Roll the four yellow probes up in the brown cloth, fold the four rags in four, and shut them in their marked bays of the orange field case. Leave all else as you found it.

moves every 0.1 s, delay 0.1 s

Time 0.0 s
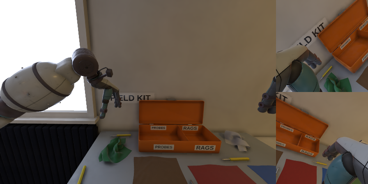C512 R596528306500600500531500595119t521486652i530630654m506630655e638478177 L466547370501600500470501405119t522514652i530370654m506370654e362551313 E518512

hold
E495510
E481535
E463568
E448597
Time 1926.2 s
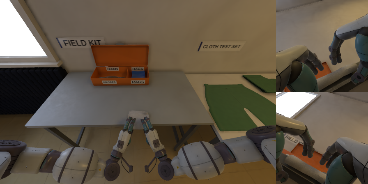C545 R509655328468537587487407534056t522519653i530595655m506597654e630603281 L489658328531535588488594467071t521488653i530396655m506397655e367611271 E500545

R500498498498500499500t500504500i500496500m500495500 L499496497498500501500t500495500i500505500m500505500
R500498499498500499500t499504500m500496500 L500495496i500505500m500505500
R500498499498500500500t499504500i500497500m500496500 L500496496497500501500t500495500i500505500m500506500
R500498499498500500500t500501500i500499500m501500500 L500497497497500501500i500506500m500506500
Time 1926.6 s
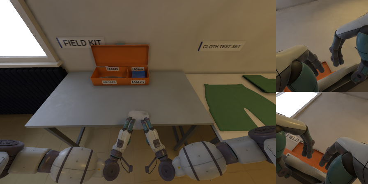C545 R509654327468539586486408537046t522524653i530590655m506590654e631602281 L489656327531537588488593466057t521481653i530404655m506404655e366610271 E500545

R500498500498500499500t501506499i500496499m500498499 L499498498497500501500t500496500i500506500m500506500
R500498500498500499500t500501500i500499500m500499500 L500497499498500501500t500496500i500505500m500504500
R500498500498500499500t500504500i500498500m500497500 L500497499498500501500t500496500i500504500m500504500
R500498499t500504499i500498500m500499500e501496503 L500498500497500501500t500496500
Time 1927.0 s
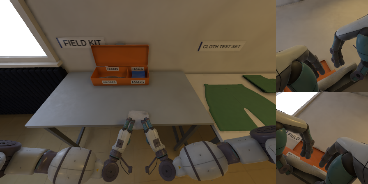C545 R509653327469542585485409540039t522528653i530587654m506588654e632601281 L489655326530540586486591462045t522476653i530411655m506411655e364609270 E500545

R500498500498500499500t501511498i500493499m500497499 L500498500497500501500t500496500i500503500m500504500
R500498500t500501500i500498500m500498500 L500498500t500496500
R500499500498500500500t500499500m500500501 L500497499498500500500t500496500i500503500m500503500
R500499499498500500500t500506499i500496499m500497500 L500498499497500501500t500496500
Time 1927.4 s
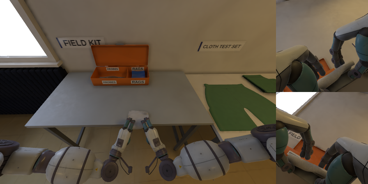C545 R509653326469545584484411542029t522535652i530582654m506585654e632599281 L489654326530544585485590459036t522472653i530415655m506415655e363608270 E500545

R500498499498500499500t500500501i500500501m500498501 L500497500497500501500i500503499m500502499e498495503
Rt500503500i500498500m500498500 Lt500491498i500508498m500504499
Rt500510498i500492499m500495499 Lt500498500i500501500m499500500
Rt500498501i500501500m500499500 Li500498501
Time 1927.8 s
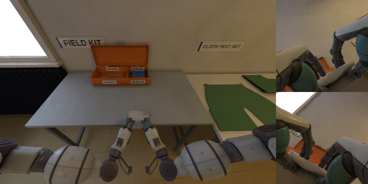C545 R509652326470547583483412544027t522535653i530582654m506583655e633599281 L489653326529547583485588456027t522466653i530419654m506418654e363606271 E500545

Rm500501500 Li500496501m500498501
hold
Lt500501500
hold
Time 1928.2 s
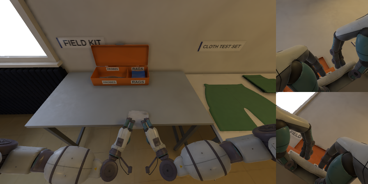C545 R509652326470547583483412544029t522533654i530583654m506583654e633599281 L489653326529547583484588456029t522467653i530417655m506417655e363606271 E500545

Rt500502500i500498500m500498500 Lt500498500i500501500m500501500
Rt500506499m500499500 Lt500493499i500505499m500503499
Rt500502499i500499500 Lt500498500i500502500
Ri500499500m500499500 Lt500494499i500504499m500503499
Rt499501500i500498500m500497500 Lt500501500i500499500m500501500
Rt500501500i500499500m500499500 Lt499500500i500501500
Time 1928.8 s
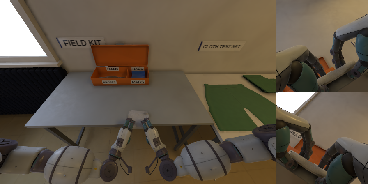C545 R509652326470547583483412544024t522536653i530581654m506582654e633599281 L489653326529547583484588456022t522462653i530421654m506420654e363606271 E500545

R500499500t501508498i500495498m500498499 Lt500493498i500505499m500502499
Rt500500501i500498500m500498500 Lt502483495i500511497m500505498
Rt500503500i500497500 Lt500502501i500500501m500501501
Rt501510497i500493498m500496499 Lt500502501i500498501m500500501
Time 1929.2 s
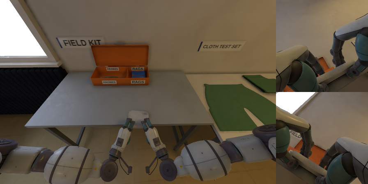C545 R509652326470547583483412544017t522541652i530577653m506579654e633599281 L489653326529547583484588456009t522454651i530427653m506422653e363606271 E500545

Rt500499500i500501500m500501500 Lt500496499i500503499m500502499
Rm500501500 Li500506498m500504499
Rt499495502i500502502m500499501 Lt501488497i500508498m500505499
Rt500504499i500498500m500498500 L500499500t501488497i500508498m500504499
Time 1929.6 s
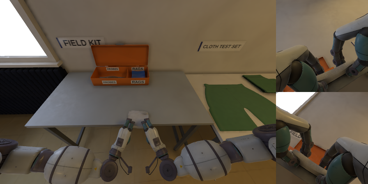C545 R509652326470547583483412544016t522541652i530576654m506578654e633599281 L489653326529547583484588456005t522452650i530428653m506425653e363606271 E500545

Rt500500501i500501500m500500501 Lt501490497m500504499
Rt499500500i500499500m499500500 Lt500493498i499506498
Rt500507498i500494499m500497499 Lt500494498
Rt500500501i500501500m500499500 Lt500491497i500508498m500504499
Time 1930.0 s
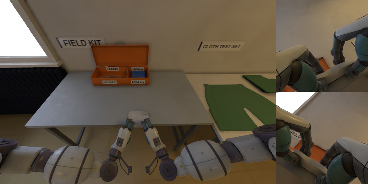C545 R509652326470547583483412544015t521541653i530577654m506577655e633599281 L489653326529547583484588456002t523450651i530429653m506426653e363606271 E500545

Rt500500501i500499501m500497501
Rt500502500i500498500m500499500
Rt502514495i500489497m500495498 Lt500493498i499507498
Rt502518494i500487496m501494497 Lt500495498i499505498
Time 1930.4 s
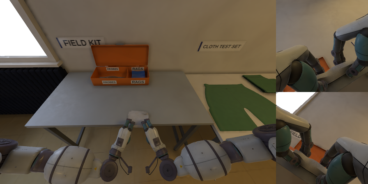C545 R509652326470547583483412544010t521543653i530573655m506574655e633599281 L489653326529547583484588456002t523451651i530429654m505427654e363606271 E500545

Rt501513496i500491497 Lt500493498i500506498
Rt502516494i500489496m500494498 Lt501486495i500510496m501505498
R500500500t502517493i499488495 Lt501483494i500512496m501506498
Rt502518493m500494498 L500499500
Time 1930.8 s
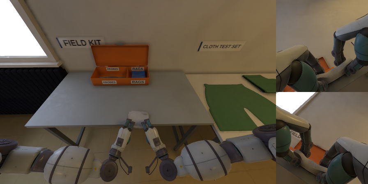C545 R509652326470547583483412544001t522549652i530570654m506571653e633599281 L489653326529547583484588456001t523450651i530430654m506428653e363606271 E500545

R500499500i499487495 Li499513495m500506498
Lt501483494m500506498
hold
Lm500507497
Lt501482493i500514495
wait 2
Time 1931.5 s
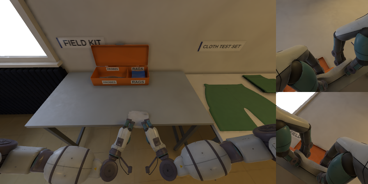C545 R509651326470547583483412544001t522549652i529570654m506571653e633598281 L489653326529547583484588456001t523450652i530430654m505429654e363606271 E500545

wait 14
R500498501498500500500 L500497501498500500500
R500494502496500500500 L500493502496500500500
R500489504493500500500 L499488504494500501500
R499484506491500500500e509483504 L499484505491500501500
R500478511489500499500e510476506 L499478509488501501500
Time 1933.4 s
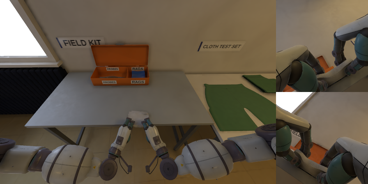C545 R509650327470551580483414548001t522549651i529569654m506571653e634596281 L489651327529551581484586452001t523450652i530430654m505429654e361604271 E500545

R500475514487499499500e512472506 L499473514487501500500
R500473519487499500500e512470507 L500471519487500500500
R500473522487500500500e510469508 L500473522488500500500e493473514
R500471526488500500500e508468509 L500472524488500500500e494471515
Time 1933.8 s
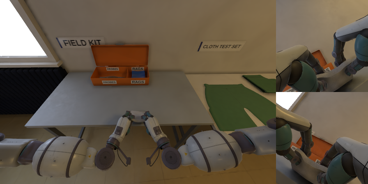C545 R509639333469566569483425564001t522549652i529569654m506571653e640583285 L489640333529566569484575436001t522450652i530430654m505429654e356592275 E500545

R500471526488500500500e506468509 L499472525489500500500e495470515
R500474526489500500500e505468510 L500474525489500500500
R500473527489500500500 L499474527489500500500
R500475528489500500500 L500475527488501500500
